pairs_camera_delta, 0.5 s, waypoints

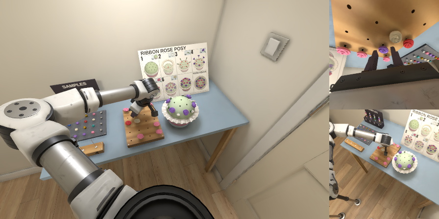R -153 16 732, -41 45 79, -47 64 -61, 36. Base. Camera 1376, 0 -69 -72

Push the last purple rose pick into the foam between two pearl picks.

position x=+0 y=+6 z=+5 grip=-3 | base forward=+0 left=+0 turn_left=+0.0
